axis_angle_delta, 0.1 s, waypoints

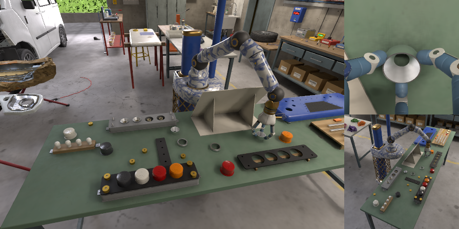R 542 229 26, 1 -1 -100, 78 -63 2, 44, tips 0 -30 146, 26 15 146, -26 15 146. Base. Camera 1221 -431 700, -81 17 -57, 20 98 1

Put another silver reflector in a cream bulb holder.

position: -0.1 -0.2 3.6; rotation: 0.75 0.65 0.09 0.5; gripper: 3.0; thumb: 0.0 1.0 -0.4; index: -1.3 -0.7 -0.5; middle: 1.3 -0.7 -0.5
base: -0.1 0.0 0.0
